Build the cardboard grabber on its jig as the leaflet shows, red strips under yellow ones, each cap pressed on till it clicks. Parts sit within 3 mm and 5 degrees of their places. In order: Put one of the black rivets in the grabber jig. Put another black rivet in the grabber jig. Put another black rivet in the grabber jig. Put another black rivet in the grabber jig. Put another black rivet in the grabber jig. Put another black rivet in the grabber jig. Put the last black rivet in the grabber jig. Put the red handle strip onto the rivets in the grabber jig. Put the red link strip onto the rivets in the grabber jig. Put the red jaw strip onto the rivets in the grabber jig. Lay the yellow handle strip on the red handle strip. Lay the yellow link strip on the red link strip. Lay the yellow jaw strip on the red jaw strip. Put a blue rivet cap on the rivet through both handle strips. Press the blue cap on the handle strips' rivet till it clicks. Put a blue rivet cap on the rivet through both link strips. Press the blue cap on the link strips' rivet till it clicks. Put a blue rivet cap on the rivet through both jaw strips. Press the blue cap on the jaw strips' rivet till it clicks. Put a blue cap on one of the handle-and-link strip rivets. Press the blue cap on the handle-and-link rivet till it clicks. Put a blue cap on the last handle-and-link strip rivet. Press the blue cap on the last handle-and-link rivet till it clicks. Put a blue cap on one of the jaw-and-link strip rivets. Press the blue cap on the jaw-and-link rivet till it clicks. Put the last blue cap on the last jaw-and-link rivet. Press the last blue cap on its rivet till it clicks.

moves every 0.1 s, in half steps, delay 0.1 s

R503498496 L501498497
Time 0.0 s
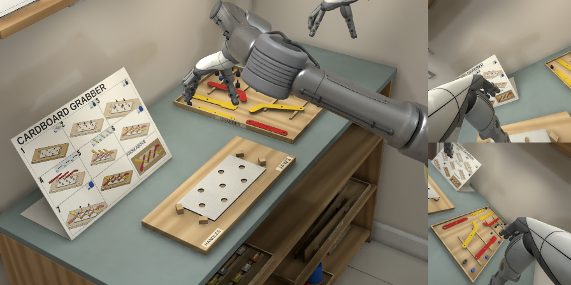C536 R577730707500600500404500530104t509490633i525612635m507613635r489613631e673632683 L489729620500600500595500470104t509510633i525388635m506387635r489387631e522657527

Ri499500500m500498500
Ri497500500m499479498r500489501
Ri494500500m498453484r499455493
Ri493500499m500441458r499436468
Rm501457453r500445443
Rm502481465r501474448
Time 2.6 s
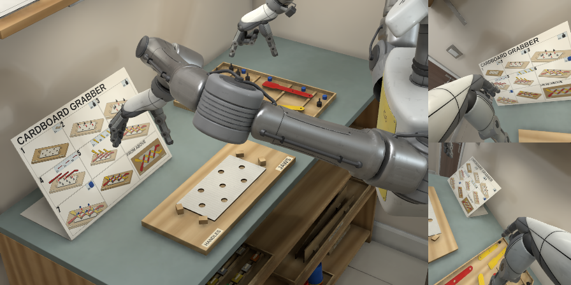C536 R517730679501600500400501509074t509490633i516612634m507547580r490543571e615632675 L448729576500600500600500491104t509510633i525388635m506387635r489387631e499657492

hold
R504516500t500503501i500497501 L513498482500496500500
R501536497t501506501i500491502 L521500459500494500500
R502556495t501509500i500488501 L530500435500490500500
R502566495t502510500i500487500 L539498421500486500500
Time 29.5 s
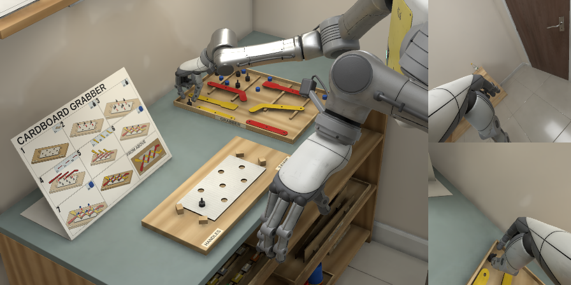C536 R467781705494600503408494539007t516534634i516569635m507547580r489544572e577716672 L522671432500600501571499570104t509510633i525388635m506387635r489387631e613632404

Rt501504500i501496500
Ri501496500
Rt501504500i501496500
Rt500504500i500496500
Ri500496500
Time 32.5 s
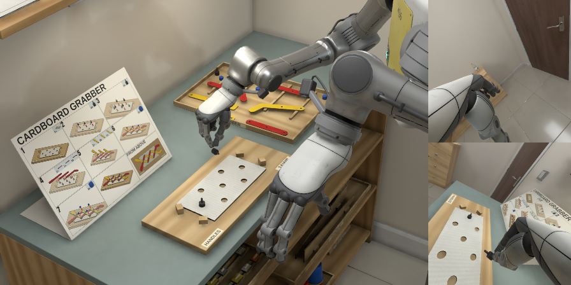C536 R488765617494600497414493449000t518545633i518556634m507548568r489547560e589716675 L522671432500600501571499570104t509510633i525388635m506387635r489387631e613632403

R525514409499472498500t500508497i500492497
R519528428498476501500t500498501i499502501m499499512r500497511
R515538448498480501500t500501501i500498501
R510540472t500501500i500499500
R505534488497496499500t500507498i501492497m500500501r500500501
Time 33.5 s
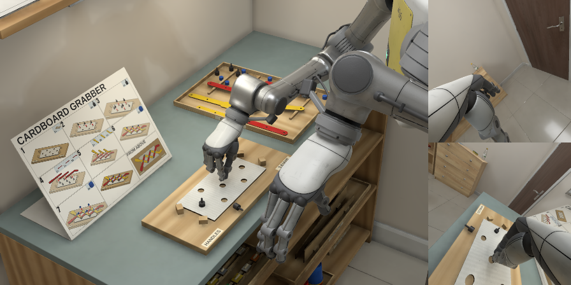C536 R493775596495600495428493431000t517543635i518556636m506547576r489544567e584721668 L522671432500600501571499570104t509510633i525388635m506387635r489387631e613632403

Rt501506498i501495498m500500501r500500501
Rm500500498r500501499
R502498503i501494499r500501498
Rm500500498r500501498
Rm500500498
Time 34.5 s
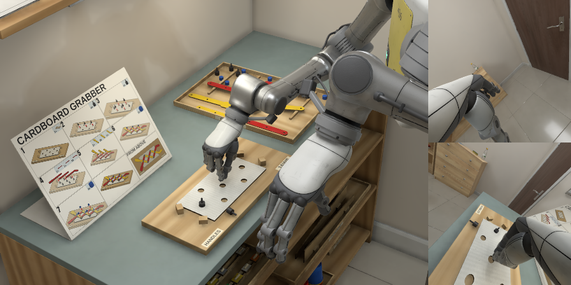C536 R493775597495600495428493431000t517544634i519556636m506547574r489545565e584721668 L522671432500600501571499570104t509510633i525388635m506387635r489387631e613632403

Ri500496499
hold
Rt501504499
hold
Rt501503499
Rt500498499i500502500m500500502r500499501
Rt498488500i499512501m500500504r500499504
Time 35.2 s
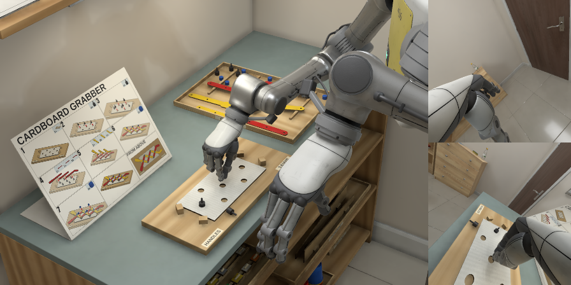C536 R493775597495600495428493431000t517544634i518557636m506547574r489545565e584721668 L522671432500600501571499570104t509510633i525388635m506387635r489387631e613632403

Rt497482500i498519500m500500506r500499505
Rm500500505r500500505
hold
Rt500498500r500500501
hold
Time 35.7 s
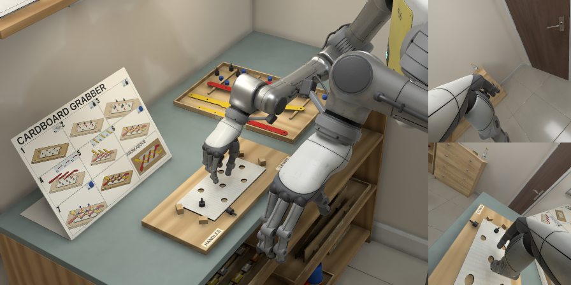C536 R493775597495600495428493431018t515527634i517575636m507547580r489544571e584721668 L522671432500600501571499570104t509510633i525388635m506387635r489387631e613632403

hold
hold
R503488489503500501500t500502500i500498500
R505478477505500504500
R508480468514498513500t501507499i500494499m500500498r500500498
R510488469523498521500t500502500i499499500m501500500r500499500
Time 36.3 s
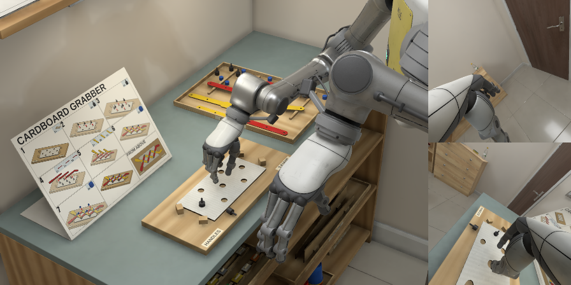C536 R493773594493600497428493431016t515528634i517574636m507547580r489544571e583722667 L522671432500600501571499570104t509510633i525388635m506387635r489387631e613632403

R510494469528500526500t500503499i500496499m500500499r500500499
R511496471526500527500t500498500i500501500m500500501r500500501
R510500472526498527500t500499500i500501500
R508502473527498528500t500499501
R510502472527500528500
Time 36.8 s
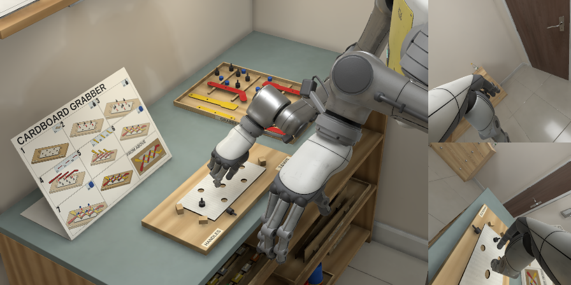C536 R494772587474595518430494429013t515530634i517572635m507547580r489543571e589730655 L522671432500600501571499570104t509510633i525388635m506387635r489387631e613632403

R510502472527500528500
R510500472527500528500
R510502472526498527500
R509504475526498527500
R509504475527500528500
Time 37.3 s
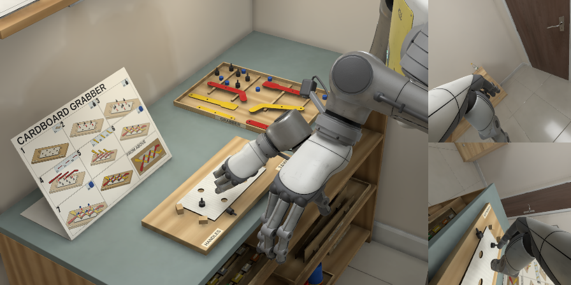C536 R495772580451577541432495427013t515530634i516573636m507547580r489543571e595736642 L522671432500600501571499570104t509510633i525388635m506387635r489387631e613632403

R507504476527500528500
R508504473524498528500
R509506470515498519500
R509506470507500508500
R504502482
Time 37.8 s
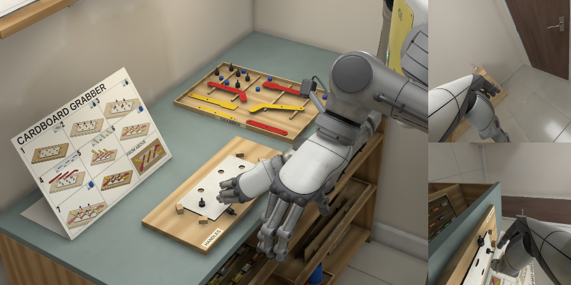C536 R496772574437557553433496426013t515530634i516573636m507547580r489543571e599739632 L522671432500600501571499570104t509510633i525388635m506387635r489387631e613632403

R502500495
hold
hold
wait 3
R509512495500498500500
R517524489
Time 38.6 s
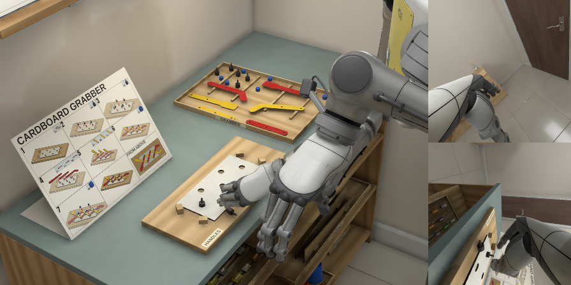C536 R496773571437556554433496426013t515530634i516573636m507547580r489543571e599740629 L522671432500600501571499570104t509510633i525388635m506387635r489387631e613632403

R516528491
R508526498
R503524501
R503524501
R503518501
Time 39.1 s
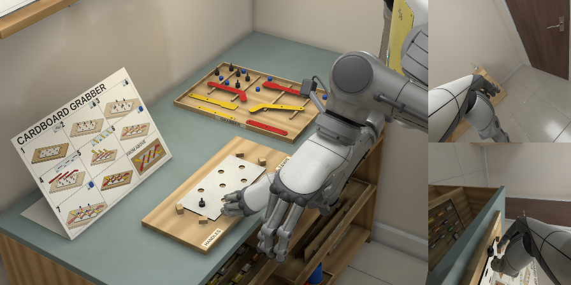C536 R498779569437556553434496425013t515530634i516573636m507547580r489543571e600740628 L522671432500600501571499570104t509510633i525388635m506387635r489387631e613632403

R503512501
hold
hold
hold
Rt501504500i500498500
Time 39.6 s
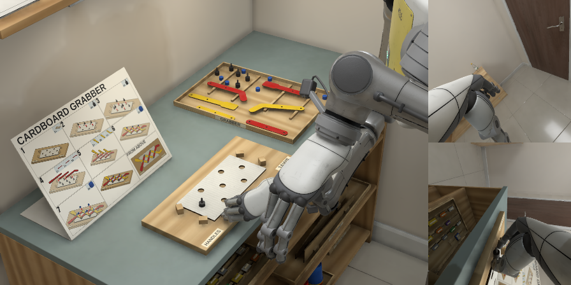C536 R499782569437556553434496425013t515530634i516573636m507547580r489543571e600740628 L522671432500600501571499570104t509510633i525388635m506387635r489387631e613632403

Rt501505500i500496500
Rt501505500
Rt501505500i500496500
Ri500496500
Rt501504500i501496500
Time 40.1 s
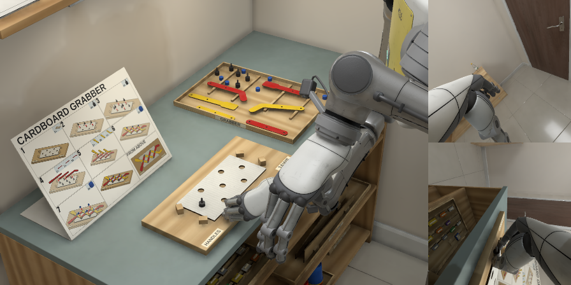C536 R499782569437556553434496425005t516537634i517569636m507547580r489543571e600740628 L522671432500600501571499570104t509510633i525388635m506387635r489387631e613632403

Rt501504500i501495500
Rt500502499i500497499
Rt501507497i500492497m500500499r500500499
Rt502512495i501487495m500500496r500500497
Rt503514495i503486495
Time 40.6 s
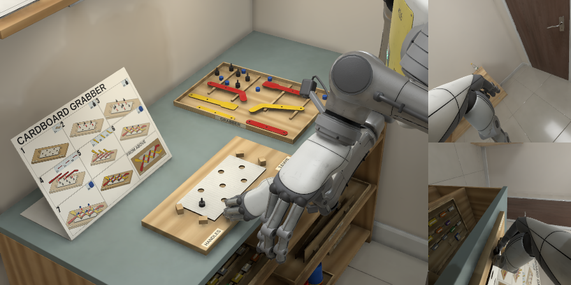C536 R499782569437556553434496425002t517538634i517566635m507547580r489544571e600740628 L522671432500600501571499570104t509510633i525388635m506387635r489387631e613632403

Ri502487496r500500497
Rt501513496i502486496m500500497r500500497
Rt501513496m500500497r500500497
Rt501513496m500500497r500500497
R502498503493500495500t501514496m500500497r500501497
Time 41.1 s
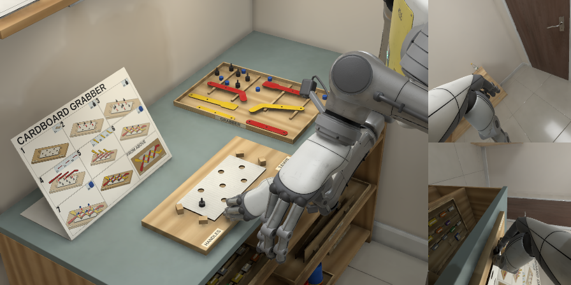C536 R499782569437556553434496425001t517539634i517565636m507547574r489544566e600740628 L522671432500600501571499570104t509510633i525388635m506387635r489387631e613632403

R500494504482500485500t501514495m500500497r500501497e495498512
R497490506475500475500t501514495m500500497r500501497
R497490506473500472500t501513495m500500497
R497490506472500470500t501513496m500501497r500501498
R498490505472500470500t501513496
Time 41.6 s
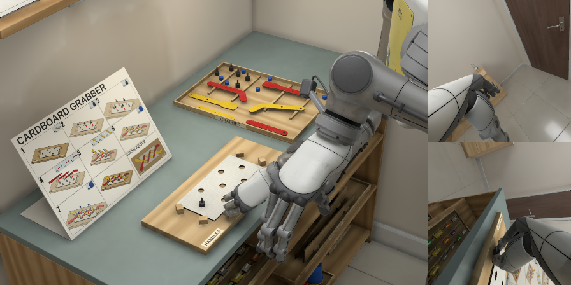C536 R498782569448575542433495426001t517539634i517565636m507547570r489545562e599739631 L522671432500600501571499570104t509510633i525388635m506387635r489387631e613632403

R498492505473500472500t501513496r500502499
R498494505473500472500t501514495
R497494506473500472500t501514495
R495494507470500471500t501514495
R495496507470500471500t501513496
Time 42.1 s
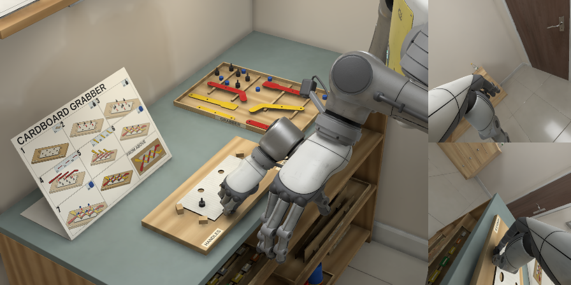C536 R498781570470593521432494427002t517539634i517565636m507548568r489547560e593737638 L522671432500600501571499570104t509510633i525388635m506387635r489387631e613632403

R497496506473500472500t501513496
R497496506473500472500t501513496e459478541
R497498506472500470500t501514496
R496498509470500471500t501514495
R496500509471500473500t501514495
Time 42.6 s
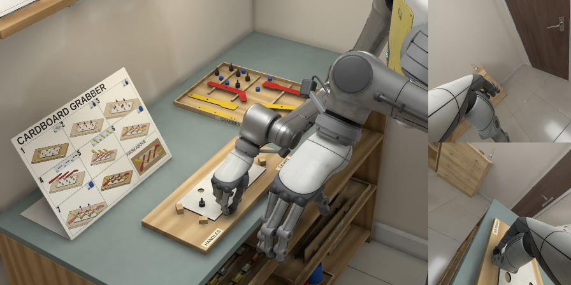C536 R498781570495600496430494429002t517539634i517565636m507548568r489547560e583732648 L522671432500600501571499570104t509510633i525388635m506387635r489387631e613632403

R498500508473500472500t501513495
R495498507472500470500t501513496
R497500506472500470500t501513496
R497500506470500471500t501513496
R496502509471500473500t501514496
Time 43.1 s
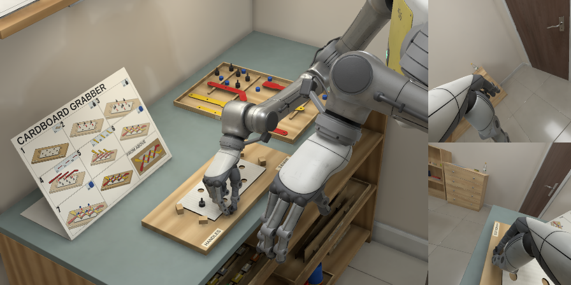C536 R497781570519594472428494430002t517539634i517565636m507548568r489547560e574726656 L522671432500600501571499570104t509510633i525388635m506387635r489387631e613632403

R498502508473500472500t501514496
R498502505478500478500t501514496
R499500503489500488500t501513495
R501500502495500496500t501513495
Rt501513495
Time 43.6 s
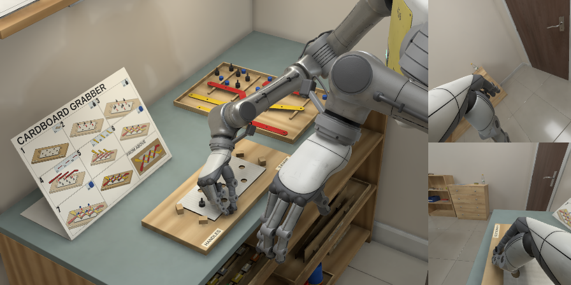C536 R497781571535583456427494432002t517539634i517565636m507548568r489547560e568722659 L522671432500600501571499570104t509510633i525388635m506387635r489387631e613632404

Rt501513496
Rt501513496
Rt501513496
R503498501t500507498i501493498
R503496501t500501500i500501500
Rt500499500
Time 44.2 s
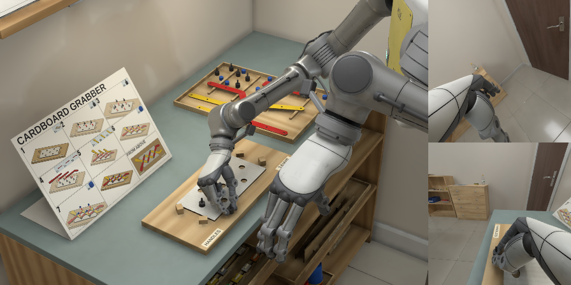C536 R497781571535582456427494432002t517538634i517565636m507548568r489547560e568722658 L522671432500600501571499570104t509510633i525388635m506387635r489387631e613632404

Ri500501500
Rt500499500
R501498502t500499500i500501500
Rt499495500i499505500m500500501
R500496500t499492500i500507500m500499505r500498505
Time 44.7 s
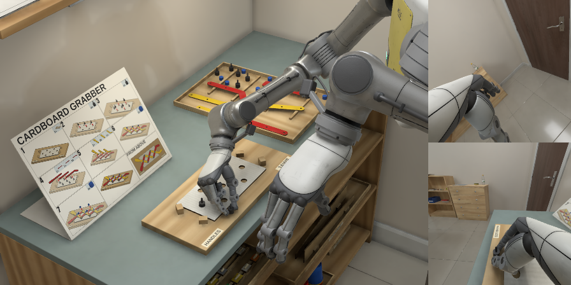C536 R497781571535582456427494432005t516536634i517567636m507548568r489547560e568722659 L522671432500600501571499570104t509510633i525388635m506387635r489387631e613632404

R500488500i500505500m500499504
R502472499m500499508r500499506
R500466504t500499500r500499506
R496472509m500500505r500499505
R493482508r500499504
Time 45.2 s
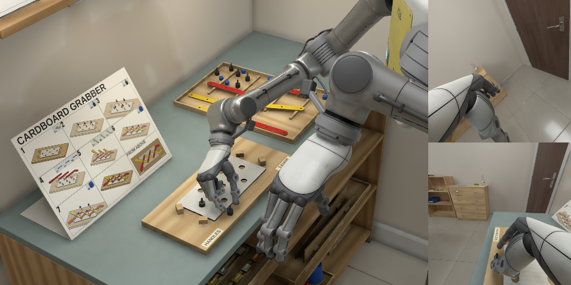C536 R497777571535583456427494432015t515529634i517573636m507547576r489545567e567721660 L522671432500600501571499570104t509510633i525388635m506387635r489387631e613632404

Rm499500502r500499502
Rm499500502
hold
hold
Rm500500501
hold
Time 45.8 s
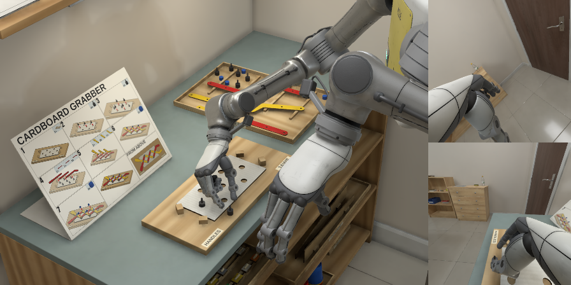C536 R496774571535582456427494432015t515529634i517573636m506547580r489543571e567720661 L522671432500600501571499570104t509510633i525388635m506387635r489387631e613632404

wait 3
R503492501507500508500
R504486500516498516500
R506486499522498524500
R507490496526498527500
R507492496526498527500
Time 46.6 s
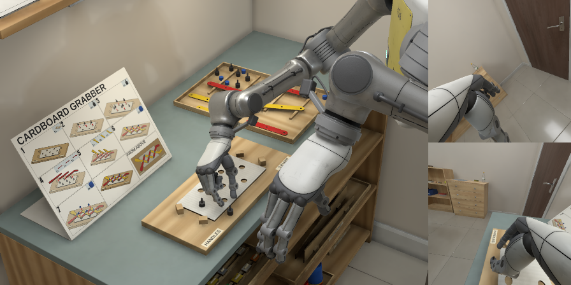C536 R495773572527589464428494430015t515529634i517573636m506547580r489543571e568720661 L522671432500600501571499570104t509510633i525388635m506387635r489387631e613632404

R507494496526498527500
R507494496525498529500
R508494493525498529500
R507498496521498525500
R507502496516498521500
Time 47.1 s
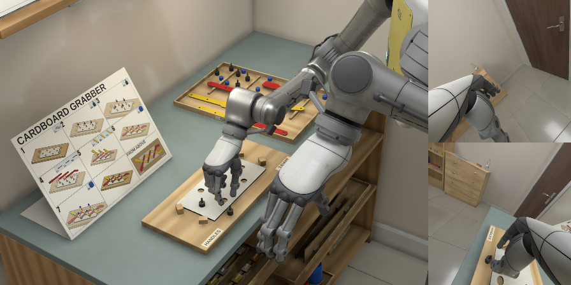C536 R496772571505599487431494428015t515529634i517573636m506547580r489543571e573725657 L522671432500600501571499570104t509510633i525388635m506387635r489387631e613632403

R505504497511498512500
R504500500505500504500
R501498502
hold
hold
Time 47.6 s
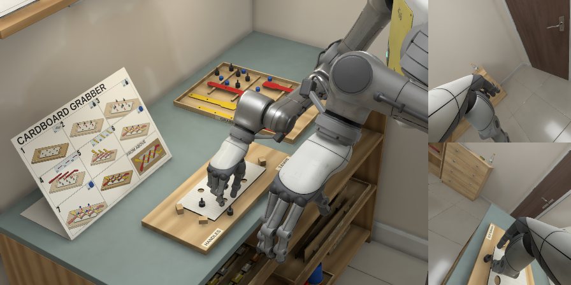C536 R496772571495600495432493427015t515529634i517573636m506547580r489543571e576727655 L522671432500600501571499570104t509510633i525388635m506387635r489387631e613632403

hold
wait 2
R505510497t501503500i500495499
R508520493t501505500i500493499
R508524493i500494500
R505520497t501504500i500496500
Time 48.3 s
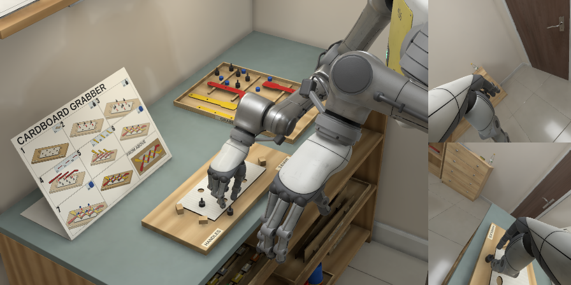C536 R497774570496600495432493427011t515531634i517570635m506547580r489543571e577728654 L522671432500600501571499570104t509510633i525388635m506387635r489387631e613632403

R503514501t501504500i500496500
R502508503i500495500
Rt500504500i500495500
Rt500504500i500495500
Rt501504500i501495500
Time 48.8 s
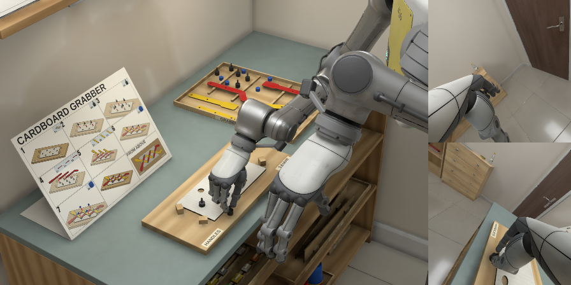C536 R497778569495600495432493427002t516537634i517563636m506547580r489543571e578729653 L522671432500600501571499570104t509510633i525388635m506387635r489387631e613632403

Rt501504500i501495500
Rt501504500i501495500
Rt500501500i500497499
Rt501505498i501493497m500500499r500500499
Rt501510496i502489495m500500496r500500497
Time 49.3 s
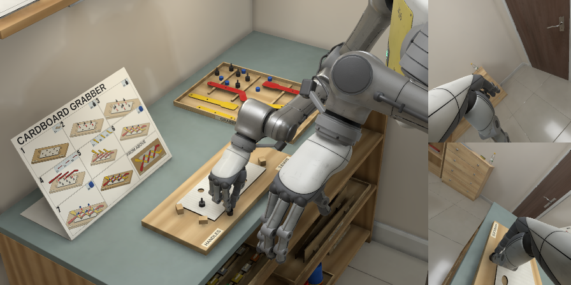C536 R497778569495600495432493427000t517540635i518559637m506547580r489543571e578729653 L522671432500600501571499570104t509510633i525388635m506387635r489387631e613632403

R501496502t501514495i501492496
R501478506498502501500t502515495i501494497m500500496r500500497
R500460516498504501500t502513496i501495497m500500497r500500497
R495452541500514500500t502513496i501495497m501500497r500500497
R491456567500524500500t502513496i501495497m501500497r500500497
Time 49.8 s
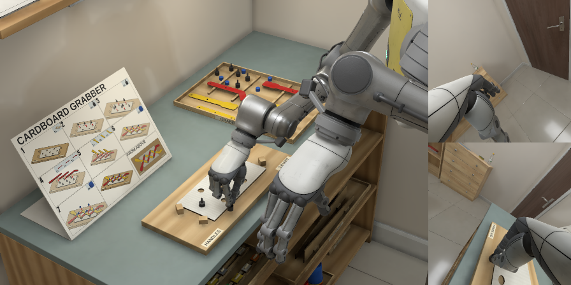C536 R497774571495600495431493428000t517538635i518554635m506547575r489543567e578728654 L522671432500600501571499570104t509510633i525388635m506387635r489387631e613632403

R487474587500530500500t502513496i501495497m500500497r500501497
R486492595500532500500
R487512585500528500500t502513496i501495497m500500497r500501497
R490524565500524500500
R494532542
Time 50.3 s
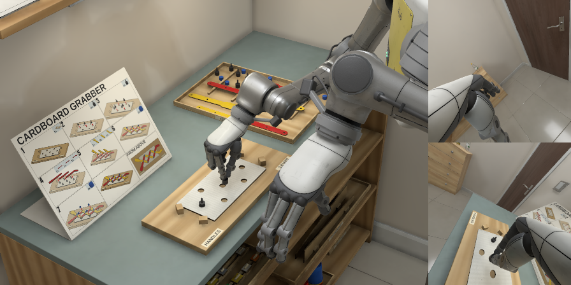C536 R494769591494600495416493446000t517538635i518554635m507547571r489544563e586726661 L522670432500600501571499570104t509510633i525388635m506387635r489387631e613632403

R496532523i501495497m500501498r500501499
R499522510501502502500
R502508503
Ri501495497m500501499r500501499
hold
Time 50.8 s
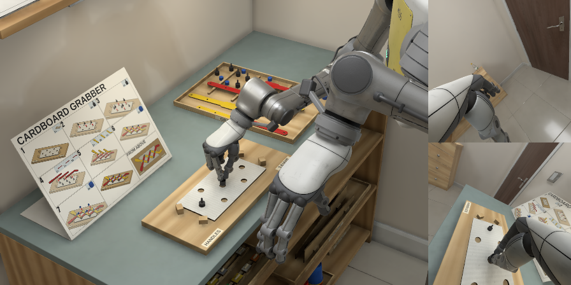C536 R492776597494600496413493452000t517538635i518554635m507548568r489545561e590727660 L522671432500600501571499570104t509510633i525388635m506387635r489387631e613632403

hold
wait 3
R500500500500500496500
R498504501501500493500i500496498
R497506502
R499506503
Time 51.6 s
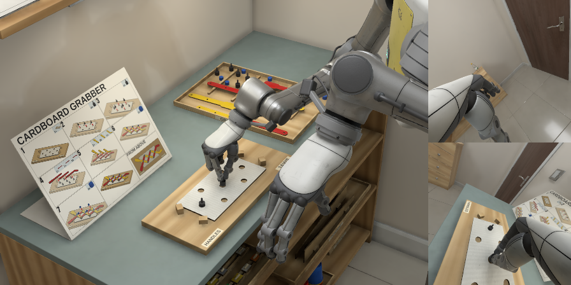C536 R492776597497600497412496452000t517538635i518554635m507549567r489546560e588727660 L522671432500600501571499570104t509510633i525388635m506387635r489387631e613632403

R501506502
R503508501t504514496i501496498
R503506501
hold
hold
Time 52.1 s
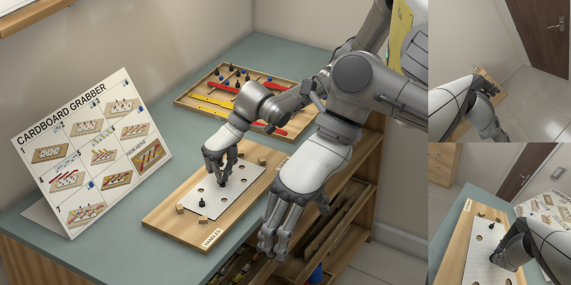C536 R492778597497600497412496452000t517539635i518555635m507549567r489546560e588727660 L522671432500600501571499570104t509510633i525388635m506387635r489387631e613632403

Rt502507498i500498499
Rt500499500i500501500
hold
hold
R504498503t500500499i499502501
Ri499503501
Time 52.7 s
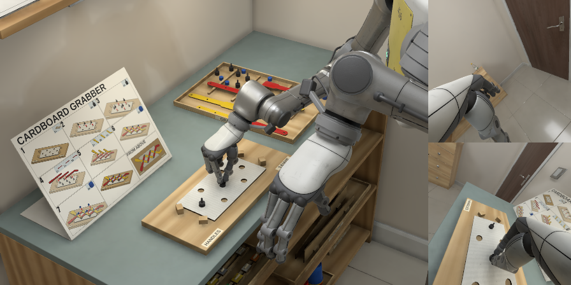C536 R492778597497600497412496452000t516536635i519554635m507549567r489546560e588727660 L522671432500600501571499570104t509510633i525388635m506387635r489387631e613632403

R505498504t500497499i499508501m500500501r500500501
R505494504t499493500i499512500m500499506r500498505
R504480503t499491500i499513499r500499506
R505464504t499490500i499513499m500500506r500499506
R505446522t499494500m500501504r500499506
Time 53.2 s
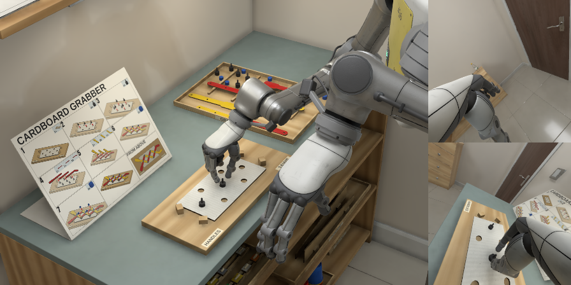C536 R492775597497600496412496452012t515529634i517567636m507548573r489545565e588727660 L522671432500600501571499570104t509510633i525388635m506387635r489387631e613632403

R506440544500502500500t499498500m500501504r500499505
R508452576t500501500
R510472600500504500500t500502500
R513490614500504500500t501503500m499500502
R516498615500506500500
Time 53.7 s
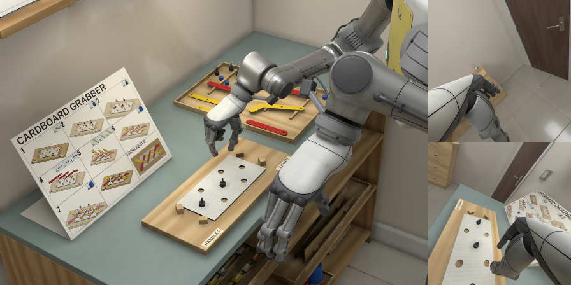C536 R494765614497600497411495454018t515526634i517573636m507549577r489544571e591719673 L522671432500600501571499570104t509510633i525388635m506387635r489387631e613632403

R513500614m500499501
R513500614501504502500m500499501
R512500612501506502500
R512500612500506500500m500499501
R513500614500506500500m500499501
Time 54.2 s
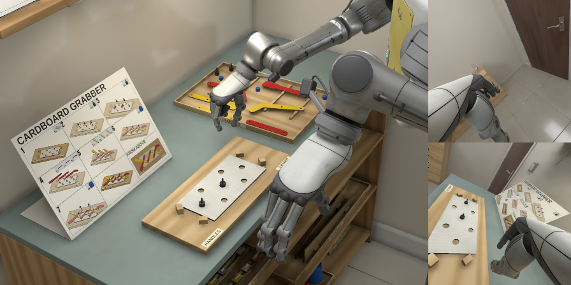C536 R497765643496600497409495458016t515528634i517573636m507548579r489544571e601704688 L522671432500600501571499570104t509510633i525388635m506387635r489387631e613632403

R511498615
R513500614500504500500
R512498612500506500500
R513498614501506502500
R512498612501504502500e498440526
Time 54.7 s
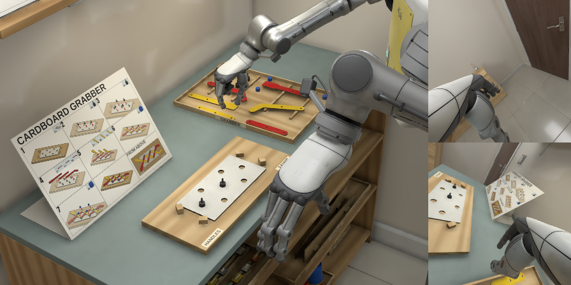C536 R500765672495600497408494462016t515528634i517573636m507547580r489544571e605687699 L522670433500600501571499570104t509510633i525388635m506387635r489387631e613632403

R512500612500504500500
R512498612500506500500
R513498614
R514500611502506499500
R511498611
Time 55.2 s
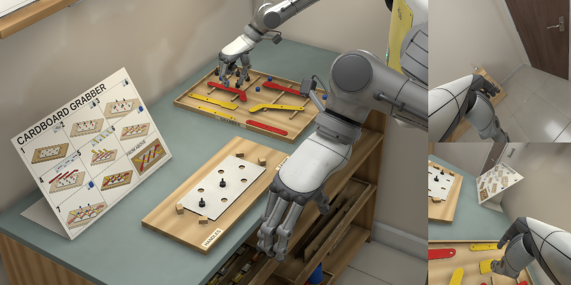C536 R503765702494600497406493466016t515528634i517573636m507547580r489544571e604672704 L522670433500600501571499570104t509510633i525388635m506387635r489387631e613632403

R513500610500504500500
R511506606501504502500
R510516597501504502500
R508530576502504499500
R507544549502504499500
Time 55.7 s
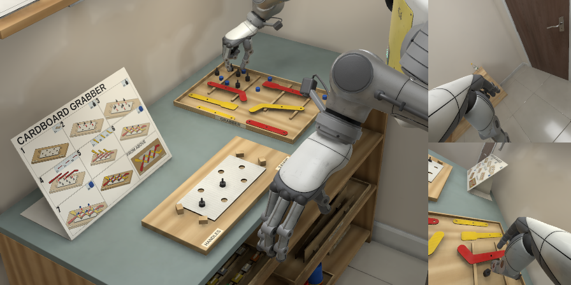C536 R505767729493600497405492469016t515528634i517573636m507547580r489544571e600679702 L522670433500600501571500570104t509510633i525388635m506387635r489387631e613632403

R503544526
R503536510
R503520501
hold
R502498499
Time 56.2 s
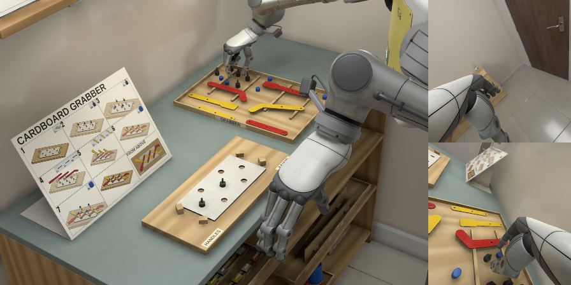C536 R506777734493600498405493471015t515528634i517573636m507547580r489544571e593687698 L522670433500600500571500570104t509510633i525388635m506387635r489387631e613632403

hold
hold
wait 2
R501496497
hold
hold
